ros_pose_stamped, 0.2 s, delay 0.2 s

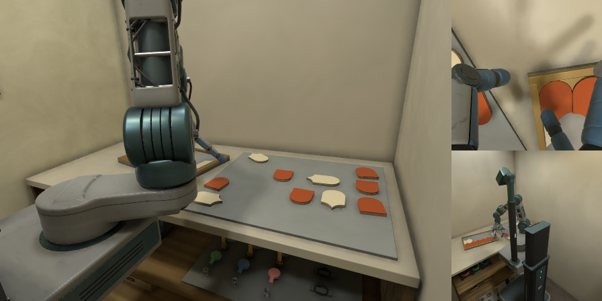R 421 18 64, 5 2 -100, 91 40 5, 66, tips 0 -43 158, 124 0 138, 0 42 158, -124 0 138. Base. Camera -218 -453 379, 84 43 -33, 43 -90 -5
pose: {position: {x: 0.4211, y: 0.0185, z: 0.0640}, orientation: {x: 0.547, y: 0.837, z: 0.022, w: 0.015}}
gripper: {position: 0.0663}
thumb: {thumb_x: 0.0000, thumb_y: -0.0428, thumb_z: 0.1577}
index: {index_x: 0.1244, index_y: 0.0000, index_z: 0.1378}
middle: {middle_x: 0.0000, middle_y: 0.0425, middle_z: 0.1576}
ring: {ring_x: -0.1238, ring_y: 0.0000, ring_z: 0.1384}
base: {forward: 0.0000, left: 0.0000, turn_left: 0.000}

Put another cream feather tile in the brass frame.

pose: {position: {x: 0.3566, y: -0.0779, z: 0.0595}, orientation: {x: 0.678, y: 0.735, z: 0.004, w: 0.004}}
gripper: {position: 0.0666}
index: {index_x: 0.1243, index_y: 0.0000, index_z: 0.1379}
middle: {middle_x: 0.0000, middle_y: 0.0426, middle_z: 0.1576}
ring: {ring_x: -0.1239, ring_y: 0.0000, ring_z: 0.1386}
